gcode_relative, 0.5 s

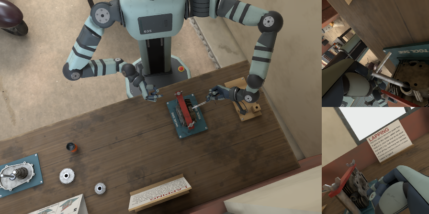R 379 -15 100, 28 95 -17, 96 -29 -1, 0, tips 17 37 67, 15 40 104, 5 37 62, -8 34 55. L 439 194 140, 19 -94 -28, 85 1 53, 0, tips 12 -52 97, 18 -35 102, 3 -24 94, -9 -37 46. Base. Camera 834 -45 1335, -31 2 -95, 13 99 -2

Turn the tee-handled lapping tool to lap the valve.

T1 G91 G1 X-0.5 Y-0.4 Z0.2
T2 G91 G1 X-10.3 Y3.4 Z-19.6 A31.6 B-53.4 C-36.1 S0.0
